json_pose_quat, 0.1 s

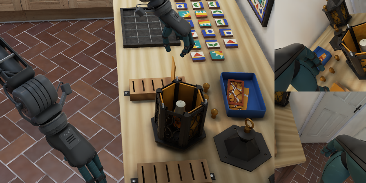R 265 -260 1005, 1 0 -100, 98 17 1, 96, tips 15 -12 123, 21 106 124, 4 106 125, -13 107 122. L 74 243 1006, 2 0 -100, -90 -44 -1, 36, tips 15 -22 124, 24 -72 125, 7 -72 125, -10 -40 66. Base. Camera 733 -498 1752, -55 47 -69, 65 76 0
{"right": {"position": [0.265, -0.260, 1.005], "rotation": [0.002, 0.643, 0.766, 0.004], "gripper": 0.096, "thumb": [0.015, -0.012, 0.123], "index": [0.021, 0.106, 0.124], "middle": [0.004, 0.106, 0.125], "ring": [-0.013, 0.107, 0.122]}, "left": {"position": [0.074, 0.243, 1.006], "rotation": [0.003, -0.849, 0.528, -0.007], "gripper": 0.036, "thumb": [0.015, -0.022, 0.124], "index": [0.024, -0.072, 0.125], "middle": [0.007, -0.072, 0.125], "ring": [-0.010, -0.040, 0.066]}, "base": [0.000, 0.000, 0.000]}

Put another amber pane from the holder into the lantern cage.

{"left": {"position": [0.069, 0.249, 1.005], "rotation": [0.004, -0.890, 0.456, -0.007], "index": [0.024, -0.073, 0.125]}}
